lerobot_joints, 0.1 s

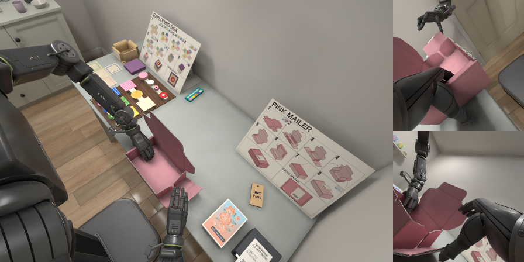R joints -32 48 -18 101 3 41 24, 327 -207 121, 59 57 -57, 41 39 82, 81, tips 14 -13 102, 18 89 104, 4 90 105, -10 90 102, -23 87 86. L joints 62 39 -118 93 -78 16 123, 363 88 13, -1 -3 -100, -1 100 -3, 74, tips 13 4 104, 18 -83 105, 3 -83 105, -10 -83 102, -23 -82 89. Torso joints 862. Base. Camera 218 -381 858, 41 39 -82, 74 -67 5
{"right_j1.pos": -32.1, "right_j2.pos": 48.5, "right_j3.pos": -17.6, "right_j4.pos": 101.4, "right_j5.pos": 3.4, "right_j6.pos": 41.3, "right_j7.pos": 23.8, "right_grip.pos": 100, "right_thumb_x.pos": 13.5, "right_thumb_y.pos": -13.2, "right_thumb_z.pos": 102.2, "right_index_x.pos": 18.0, "right_index_y.pos": 88.7, "right_index_z.pos": 104.4, "right_middle_x.pos": 3.8, "right_middle_y.pos": 89.6, "right_middle_z.pos": 104.9, "right_ring_x.pos": -10.4, "right_ring_y.pos": 90.0, "right_ring_z.pos": 102.4, "right_little_x.pos": -23.3, "right_little_y.pos": 86.9, "right_little_z.pos": 86.3, "left_j1.pos": 62.1, "left_j2.pos": 38.8, "left_j3.pos": -118.3, "left_j4.pos": 92.9, "left_j5.pos": -77.7, "left_j6.pos": 16.1, "left_j7.pos": 123.3, "left_grip.pos": 92, "left_thumb_x.pos": 12.7, "left_thumb_y.pos": 3.9, "left_thumb_z.pos": 104.3, "left_index_x.pos": 18.0, "left_index_y.pos": -82.6, "left_index_z.pos": 105.3, "left_middle_x.pos": 2.8, "left_middle_y.pos": -83.5, "left_middle_z.pos": 105.0, "left_ring_x.pos": -10.4, "left_ring_y.pos": -83.1, "left_ring_z.pos": 102.3, "left_little_x.pos": -23.3, "left_little_y.pos": -81.7, "left_little_z.pos": 89.0, "t1.pos": 861.6, "forward.pos": 0.0, "left.pos": 0.0, "turn_left.pos": 0.0}

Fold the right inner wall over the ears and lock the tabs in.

{"right_j1.pos": -30.6, "right_j2.pos": 50.7, "right_j3.pos": -19.7, "right_j4.pos": 113.0, "right_j5.pos": 2.4, "right_j6.pos": 29.0, "right_j7.pos": 25.0, "right_grip.pos": 100, "right_thumb_x.pos": 11.5, "right_thumb_y.pos": -9.2, "right_thumb_z.pos": 103.2, "right_index_x.pos": 18.0, "right_index_y.pos": 88.5, "right_index_z.pos": 104.3, "right_middle_x.pos": 3.7, "right_middle_y.pos": 90.0, "right_middle_z.pos": 104.9, "right_ring_x.pos": -10.4, "right_ring_y.pos": 90.0, "right_ring_z.pos": 102.4, "right_little_x.pos": -23.8, "right_little_y.pos": 87.6, "right_little_z.pos": 86.0, "left_j1.pos": 62.5, "left_j2.pos": 37.2, "left_j3.pos": -119.9, "left_j4.pos": 91.4, "left_j5.pos": -78.8, "left_j6.pos": 16.4, "left_j7.pos": 125.4, "left_grip.pos": 94, "left_thumb_x.pos": 12.7, "left_thumb_y.pos": 4.2, "left_thumb_z.pos": 104.8, "left_index_x.pos": 18.0, "left_index_y.pos": -82.5, "left_index_z.pos": 105.3, "left_middle_x.pos": 3.6, "left_middle_y.pos": -86.1, "left_middle_z.pos": 107.7, "left_ring_x.pos": -10.4, "left_ring_y.pos": -83.2, "left_ring_z.pos": 102.4, "left_little_x.pos": -23.5, "left_little_y.pos": -83.2, "left_little_z.pos": 89.2, "t1.pos": 860.8, "forward.pos": -0.1, "left.pos": 0.0, "turn_left.pos": 0.0}
